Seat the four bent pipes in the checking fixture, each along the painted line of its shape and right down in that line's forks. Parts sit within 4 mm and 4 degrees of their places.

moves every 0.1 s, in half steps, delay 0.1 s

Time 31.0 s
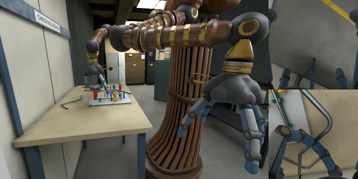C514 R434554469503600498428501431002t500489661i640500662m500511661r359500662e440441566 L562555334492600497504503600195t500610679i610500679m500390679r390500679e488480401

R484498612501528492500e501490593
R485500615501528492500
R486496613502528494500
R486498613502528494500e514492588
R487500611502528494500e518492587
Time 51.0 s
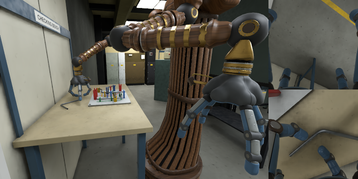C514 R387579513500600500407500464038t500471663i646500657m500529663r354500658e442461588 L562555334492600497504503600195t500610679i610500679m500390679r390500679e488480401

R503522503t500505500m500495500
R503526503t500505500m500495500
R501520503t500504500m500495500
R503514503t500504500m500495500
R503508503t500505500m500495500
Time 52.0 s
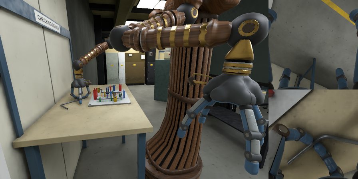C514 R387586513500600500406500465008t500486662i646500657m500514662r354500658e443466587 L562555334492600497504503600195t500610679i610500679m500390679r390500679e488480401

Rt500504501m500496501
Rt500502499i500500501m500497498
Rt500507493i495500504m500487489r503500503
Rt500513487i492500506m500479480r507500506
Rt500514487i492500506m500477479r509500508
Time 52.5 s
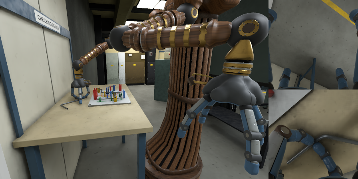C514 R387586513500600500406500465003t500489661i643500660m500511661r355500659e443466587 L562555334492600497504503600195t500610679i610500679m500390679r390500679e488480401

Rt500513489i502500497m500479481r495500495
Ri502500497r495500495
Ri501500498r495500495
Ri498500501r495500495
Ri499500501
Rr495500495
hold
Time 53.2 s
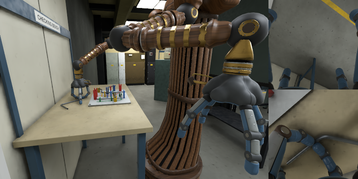C514 R387586513500600500406500465002t500489661i640500661m500511661r359500662e443466587 L562555334492600497504503600195t500610679i610500679m500390679r390500679e488480401

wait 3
R502494501
R504486502
R503466503e497478503
R501444503e492464503
R503424503e495456513
R509410504500502500500e496450520
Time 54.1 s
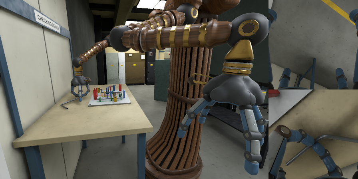C514 R387577513499600500406499465002t500490661i640500661m500511661r359500662e441457590 L562556334492600497504503600195t500610679i610500679m500390679r390500679e488480401

R523406512499506502500e498440532
R544414518499510502500e500442541
R567432527500518504500e507440552
R587454536500522506500e512448559
R596472540500524506500e516456561
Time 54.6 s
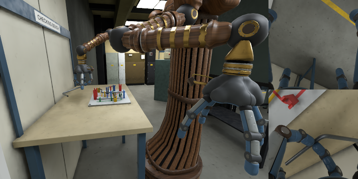C514 R396556516496600501404496473002t500490661i640500661m500511661r359500662e442442601 L562556334492600498504503600195t500610679i610500679m500390679r390500679e488480401

R604492541498526506500e517472554
R603498540497528507500e516478545
R603500540499528508500e515484538
R604500541498526506500e515490538
R604500541497526507500
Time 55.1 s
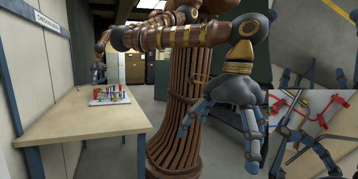C514 R426553528487599501401487501002t500490661i640500661m500511661r359500662e448432619 L562555334492600497504503600195t500610679i610500679m500390679r390500679e488480401

R602498542497526507500
R603500540497524507500e513518531
R591500535497522507500e510518523
R577502529498520506500e507524520
R552504521498514504500e504524510
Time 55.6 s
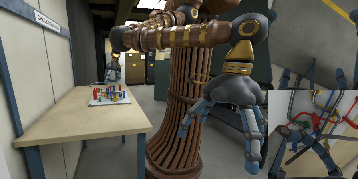C514 R451553537480598502405480523002t500490661i640500661m500511661r359500662e451435627 L562555334492600497504503600195t500610679i610500679m500390679r390500679e488480401

R530508512499508502500e500514504
R515512506
R505514504
R501510503
hold
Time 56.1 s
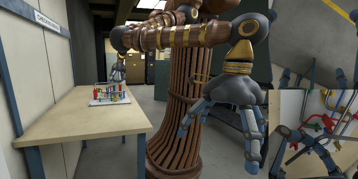C514 R459555540478598502407479530002t500490661i640500661m500511661r359500662e452440628 L562555334492600497504503600195t500610679i610500679m500390679r390500679e488480401

hold
hold
R501500503499500502500
R501506503
R502510501499498502500
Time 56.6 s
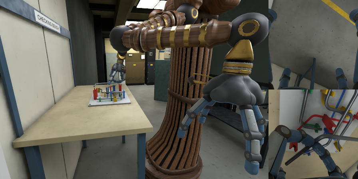C514 R458557540478597502407478530002t500490661i640500661m500511661r359500662e452441628 L562555334492600497504503600195t500610679i610500679m500390679r390500679e488480401

R502510501
R502508501
R502508501497500501500
R504510502
R503510503499498502500
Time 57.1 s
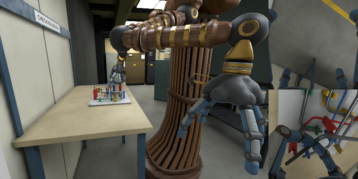C514 R459560540477597501407478529002t500490661i640500661m500511661r359500662e452444629 L562555334492600497504503600195t500610679i610500679m500390679r390500679e488480401

R501510503
R502510501
R502510501e498506495
R501508503e498502495
R501508503
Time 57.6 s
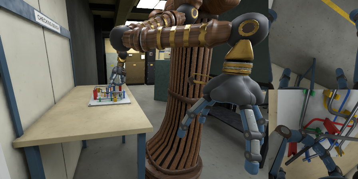C514 R458563540477597501407477529002t500490661i640500661m500511661r359500662e451446628 L562555334492600497504503600195t500610679i610500679m500390679r390500679e488480401

R502510501
R502510501
R501510503
R501508503
hold
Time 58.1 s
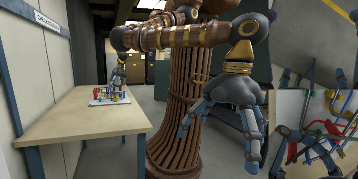C514 R458566540477597501407477529002t500490661i640500661m500511661r359500662e451448628 L562555334492600497504503600195t500610679i610500679m500390679r390500679e488480401

R504500502
hold
hold
Rt500509493m500484487r496500497
R501496503t500503498m500495497r499500499
Rt500499500m500501500r501500500
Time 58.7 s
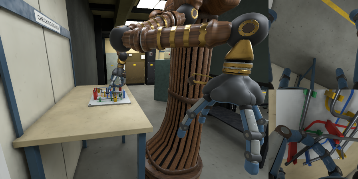C514 R458566540477597501407477529002t500489661i640500661m500511661r358500661e451449627 L562555334492600497504503600195t500610679i610500679m500390679r390500679e488480401

Rt500499500r501500501
Rt500498499m500502499r503500503
Rt500497499m500502499
R502496501t500493500i501500499m500507500r499500499
R502488501499500497500t500488501i502500499m500512501r496500496
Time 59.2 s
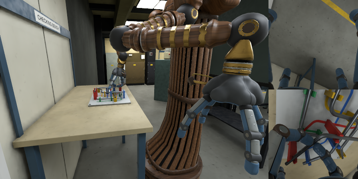C514 R458566540477597501407477529008t500486660i640500661m500514661r361500663e451448628 L562555334492600497504503600195t500610679i610500679m500390679r390500679e488480401

R501464503500500494500t500487502i505500498m500513502r494500495e500462504
R500440504499500491500m500510502e503440508 Le496494505
R499420502498500488500i502500499e510426517
R501408503500500485500r499500499e515418521
R501400503499500482500i501500499e521412522
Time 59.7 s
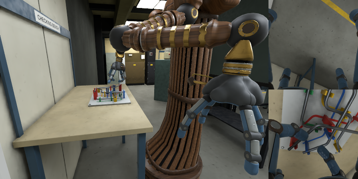C514 R458551540484599500405485529037t500472662i645500659m500528663r354500658e453436630 L562556334492600497504503600195t500610679i610500679m500390679r390500679e488480401

R499400502499500482500e524418516
R499400502500500485500e525428517
R499404502499500487500i502500498e527438518
R499416502499500491500
R499430502500500494500
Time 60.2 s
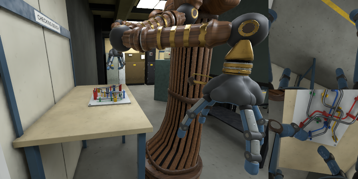C514 R458524540498600499404498529037t500472662i644500659m500529663r354500657e460414636 L562555334492600497504503600195t500610679i610500679m500390679r390500679e488480401

R501456503
R501480503
R501492503
hold
hold
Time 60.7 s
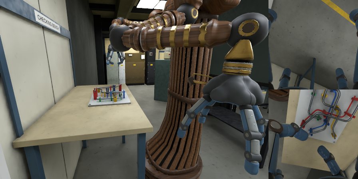C514 R458515540500600500404500529037t500472662i644500660m500529663r354500657e463408638 L562555334492600497504503600195t500610679i610500679m500390679r390500679e488480401

hold
hold
hold
hold
hold
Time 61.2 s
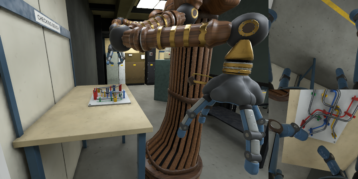C514 R459515540500600500404500529037t500472662i644500660m500529663r354500657e463408638 L562555334492600497504503600195t500610679i610500679m500390679r390500679e488480401

hold
hold
hold
hold
hold
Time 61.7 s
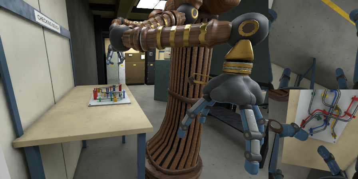C514 R459515540500600500404500529037t500472662i644500660m500529663r354500657e463408638 L562555334492600497504503600195t500610679i610500679m500390679r390500679e488480401

done
